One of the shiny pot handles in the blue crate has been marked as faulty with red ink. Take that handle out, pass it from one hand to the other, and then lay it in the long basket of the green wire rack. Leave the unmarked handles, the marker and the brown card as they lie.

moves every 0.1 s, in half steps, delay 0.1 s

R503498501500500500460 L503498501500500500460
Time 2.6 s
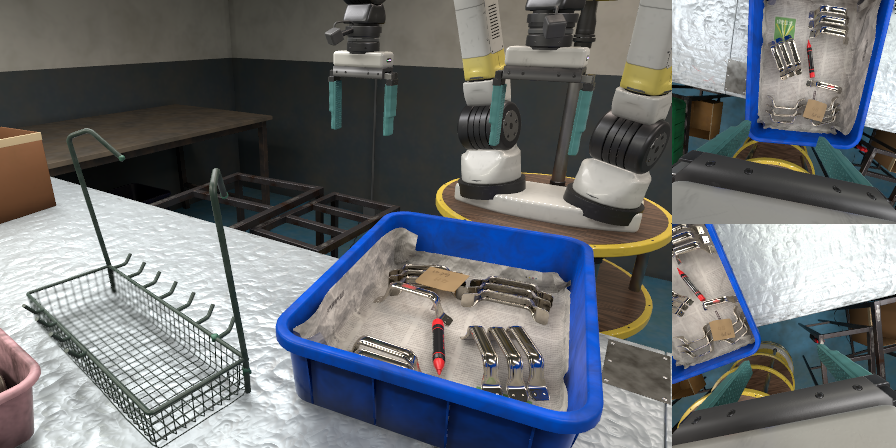C522 R511550496500600500416500554110e573462555 L577546440500600500416500554110e650463488

R503498498499496503460 L497504499500506500460
R503496493498488504460 L487514499500514500460
R503492486497476507500 L475528497500526500500
R504488476496466512500 L462542496500540500460
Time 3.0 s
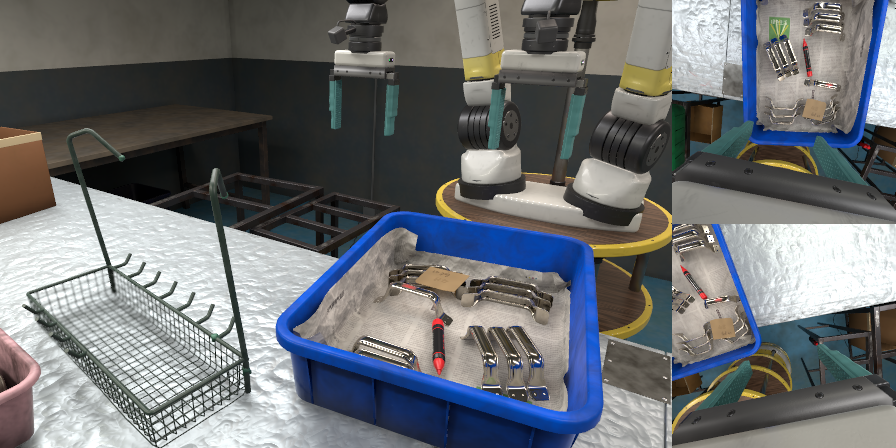C522 R511549494498600499412499548109e573462556 L575548439500600500420500560091e648464487

R507488470496458517460 L453552494500548500470
R507486467495454518466 L449556495498552501500
R506486465494452516500 L446558494499554503500
R506484465494452516500 L446556494501554502500
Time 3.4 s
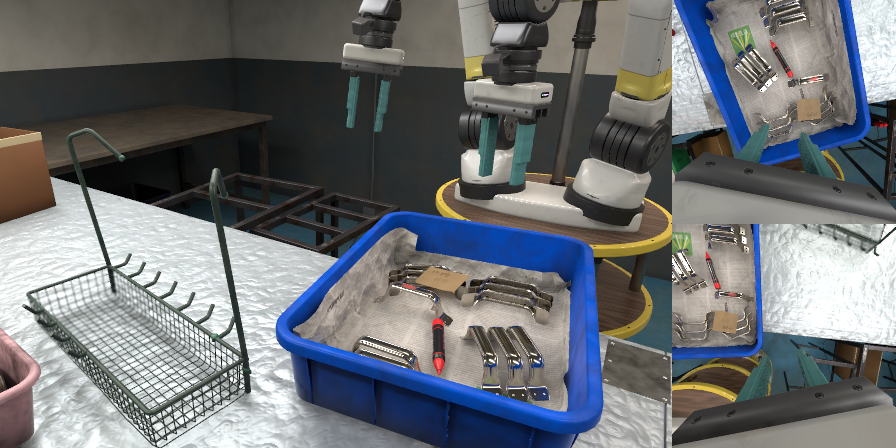C522 R512547487488599493402489518044e576461557 L564560438501600500447500585050e639468481

R508484464495450518500 L446556494500554500500
R509484466493450519500 L446558494498554501500
R509484466492452517500 L448558493499554503500
R508484464494452516500 L448556493499554503500
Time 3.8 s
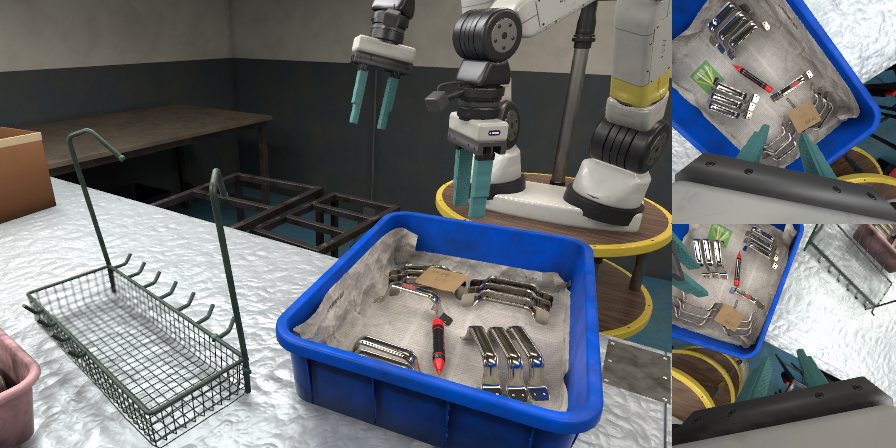C522 R513544479479596482405476481044e579461560 L552573436501600500486500599050e628475473

R508486464495452518500 L448556493498554501500
R509486463495452518500 L446558494500554500500
R511484465494454516500 L448556493500552500500
R510484467494456516500 L451554494499550503500
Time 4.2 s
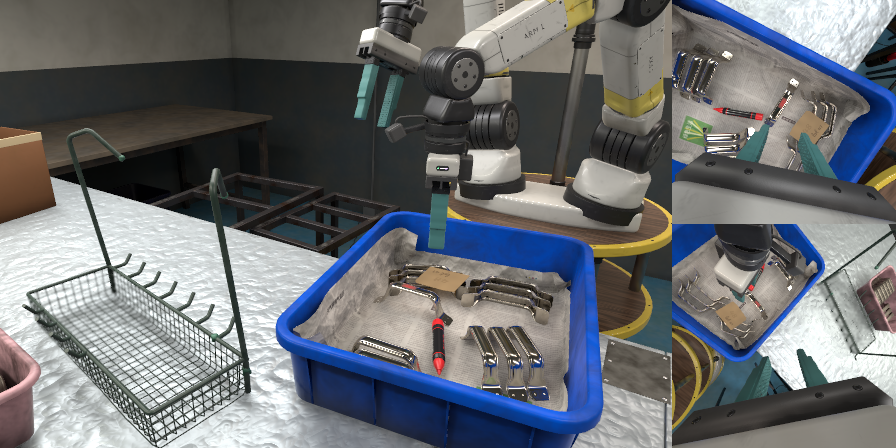C522 R515541471476592470421463450044e581460562 L540586434501600500528499596050e617484465

R508486476494464513500 L459542495499542503500
R508492483497474509500 L473528496498528501500
R505496490499486506500 L486514500498516501500
L497506502
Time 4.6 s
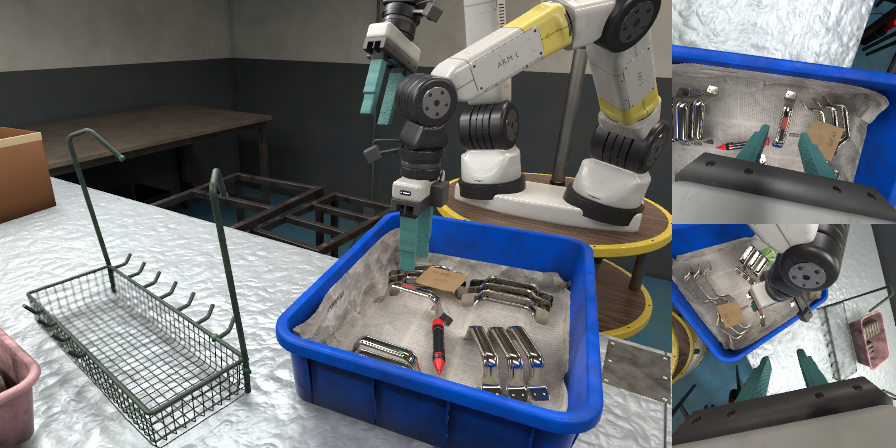C522 R516539466476589462439456434044e582460563 L531594433500600500553500585050e609493461

hold
hold
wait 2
R504498502
L504496500
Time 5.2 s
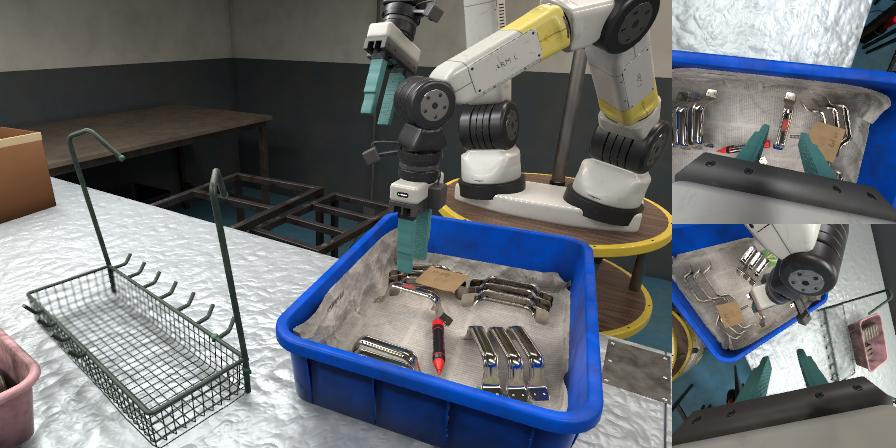C522 R516539465476589461440455434044e582460563 L531595433500600500554500584050e609494460

R506498501
hold
hold
L504498502501500502500
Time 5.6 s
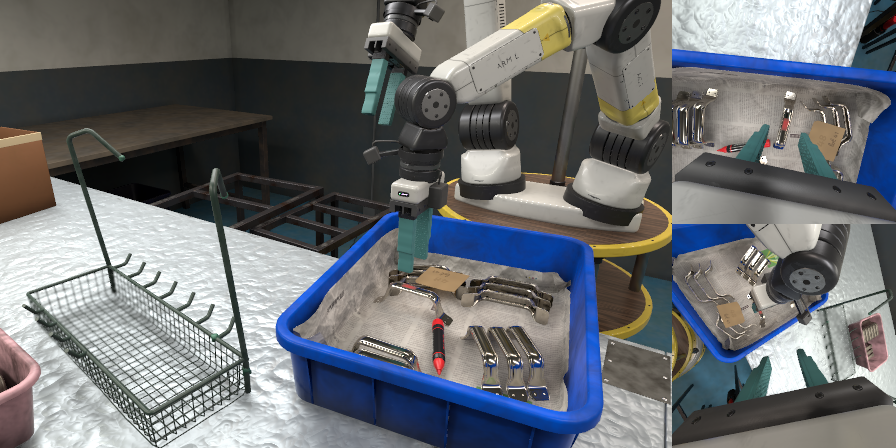C522 R516539466476589462440455434044e582460563 L531594433500600500554500584050e609494460

L506504501503500505500
L508510497506500510500
L513520494511500517500
L516526492515502524500
